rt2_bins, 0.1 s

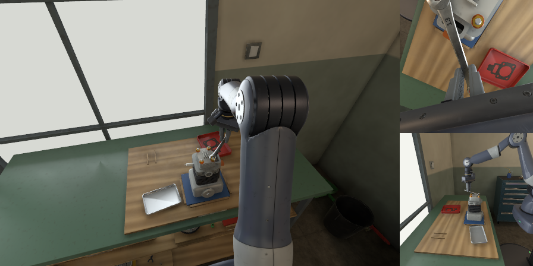R 553 -102 232, -1 0 -100, 68 74 0, 12. Base. Camera 23 133 758, 73 -18 -65, -24 -97 0

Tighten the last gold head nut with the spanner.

0 123 123 127 128 128 111 255 128 128 128
